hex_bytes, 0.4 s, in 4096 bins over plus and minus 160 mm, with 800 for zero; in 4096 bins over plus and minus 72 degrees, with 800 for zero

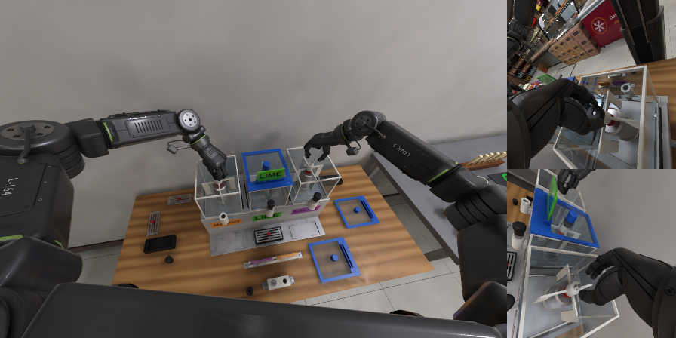R 223 471 426, -1 100 -1, -86 0 51, 28, tips 13 19 105, 20 60 106, 6 60 105, -8 34 55, -18 33 50. L -132 498 363, 0 100 0, -82 0 57, 22, tips 15 -22 105, 20 -57 106, 5 -57 105, -8 -35 48, -18 -34 43. Base. Head 5 52. Camera 847, 0 79 62, 100 0 0

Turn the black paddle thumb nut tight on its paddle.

7FF7F7800800800800A648008008008008008008008008008008008008008008008017F98087FA7FD52FA927EE90C84C81475B82480877B82580180E8097FC80E80D800800800800800
